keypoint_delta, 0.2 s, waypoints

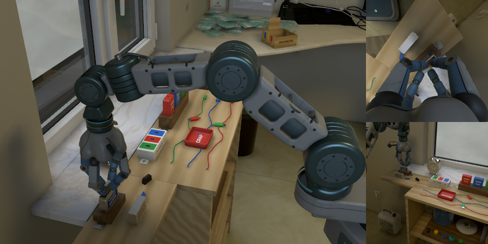R -177 604 735, 1 100 0, -96 1 27, 10, tips 0 -14 157, 23 0 157, 0 15 157, -23 0 157. Camera 694, 1 50 86, 100 -1 0

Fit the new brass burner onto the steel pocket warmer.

R500499500522501494476501507t500485500i510500500m500512500r490500500
